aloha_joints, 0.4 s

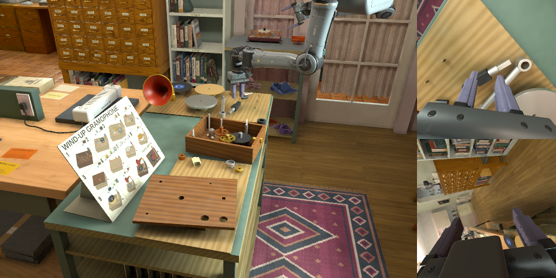R joints 1 54 -33 132 18 -59 130, 505 -258 391, 88 -2 -47, -47 -7 -88, 94. L joints -1 0 7 91 -16 -90 -18, 423 277 104, -1 0 -100, 45 89 0, 33. Torso joints 700. Base. Camera -640 1614 798, 60 -63 -49, -73 -69 -1
[-0.013, 0.000, 0.130, 1.583, -0.271, -1.578, -0.321, 0.35, 0.012, 0.935, -0.578, 2.303, 0.317, -1.021, 2.277, 1.00, 0.700, 0.000, 0.000, 0.000]

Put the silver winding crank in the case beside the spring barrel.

[0.096, 0.021, -0.011, 1.431, -0.459, -1.524, -0.540, 0.35, 0.012, 0.935, -0.577, 2.303, 0.316, -1.021, 2.278, 1.00, 0.700, 0.000, 0.000, 0.000]
